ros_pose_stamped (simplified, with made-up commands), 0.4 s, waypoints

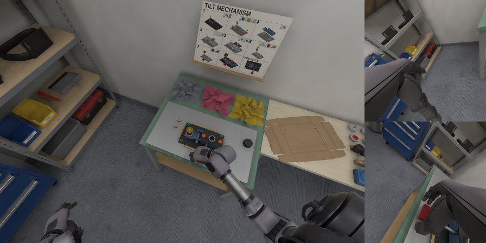R 352 -254 817, -4 -6 -100, 86 50 -7, 55, tips 15 12 124, 24 81 126, 5 82 126, -11 40 66, -27 37 60. L 456 339 889, 0 0 -100, -100 0 0, 96, tips 15 12 123, 26 -105 124, 5 -106 125, -16 -106 122, -40 -102 103. Base. Head -36 60. Camera 214 -39 1668, 41 -29 -87, -58 -81 0
right_pose: {position: {x: 0.3515, y: -0.2537, z: 0.8172}, orientation: {x: -0.498, y: -0.867, z: 0.038, w: 0.003}}
right_gripper: {position: 0.0550}
right_thumb: {thumb_x: 0.0146, thumb_y: 0.0117, thumb_z: 0.1239}
right_index: {index_x: 0.0236, index_y: 0.0815, index_z: 0.1256}
right_middle: {middle_x: 0.0050, middle_y: 0.0819, middle_z: 0.1257}
right_ring: {ring_x: -0.0113, ring_y: 0.0403, ring_z: 0.0659}
right_little: {little_x: -0.0270, little_y: 0.0375, little_z: 0.0595}
left_pose: {position: {x: 0.4559, y: 0.3387, z: 0.8887}, orientation: {x: -0.707, y: 0.707, z: 0.000, w: 0.000}}
left_gripper: {position: 0.0960}
left_thumb: {thumb_x: 0.0150, thumb_y: 0.0120, thumb_z: 0.1231}
left_index: {index_x: 0.0259, index_y: -0.1054, index_z: 0.1244}
left_middle: {middle_x: 0.0050, middle_y: -0.1062, middle_z: 0.1253}
left_ring: {ring_x: -0.0161, ring_y: -0.1063, ring_z: 0.1217}
left_little: {little_x: -0.0397, little_y: -0.1020, little_z: 0.1032}
base: {forward: 0.0000, left: 0.0000, turn_left: 0.000}
head: {pan: -0.620, tilt: 1.049}

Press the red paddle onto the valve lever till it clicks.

right_pose: {position: {x: 0.3554, y: -0.2592, z: 0.8171}, orientation: {x: -0.503, y: -0.863, z: 0.049, w: 0.002}}
right_gripper: {position: 0.0551}
right_thumb: {thumb_x: 0.0145, thumb_y: 0.0120, thumb_z: 0.1239}
right_index: {index_x: 0.0237, index_y: 0.0818, index_z: 0.1259}
right_middle: {middle_x: 0.0050, middle_y: 0.0817, middle_z: 0.1257}
right_ring: {ring_x: -0.0114, ring_y: 0.0403, ring_z: 0.0656}
right_little: {little_x: -0.0271, little_y: 0.0375, little_z: 0.0596}
left_pose: {position: {x: 0.4557, y: 0.3386, z: 0.8886}, orientation: {x: -0.707, y: 0.707, z: 0.000, w: 0.000}}
base: {forward: 0.0001, left: -0.0002, turn_left: 0.000}
head: {pan: -0.618, tilt: 1.049}
